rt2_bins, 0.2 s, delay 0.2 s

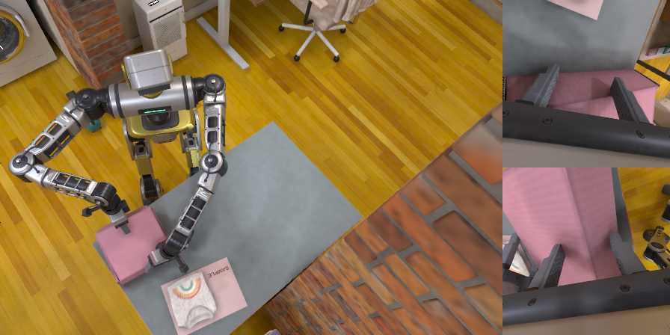R 447 -177 135, 20 7 -98, -93 -31 -21, 62. L 602 -85 45, 16 -45 -88, 28 -83 48, 71. Base. Camera 922 80 1546, -39 16 -90, 21 97 8

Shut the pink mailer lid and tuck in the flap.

0 129 129 125 128 131 128 112 128 128 128 128 128 128 90 128 128 128
